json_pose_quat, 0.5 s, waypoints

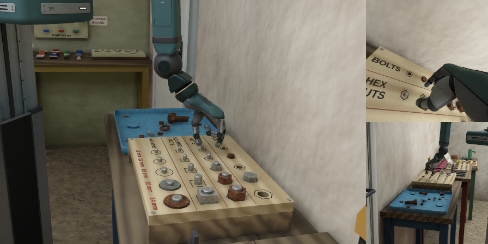R 563 80 115, 3 -2 -100, 99 16 2, 21, tips 15 22 125, 15 73 126, 6 43 74. Base. Camera 817 -826 486, -32 89 -32, 93 36 5
{"arm": {"position": [0.563, 0.080, 0.115], "rotation": [0.017, 0.647, 0.763, 0.001], "gripper": 0.021, "thumb": [0.015, 0.022, 0.125], "index": [0.015, 0.073, 0.126], "middle": [0.006, 0.043, 0.074]}, "base": [0.000, 0.000, 0.000]}

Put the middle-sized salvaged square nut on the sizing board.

{"arm": {"position": [0.461, 0.246, 0.105], "rotation": [-0.027, 0.554, 0.832, 0.038], "index": [0.015, 0.072, 0.126]}}
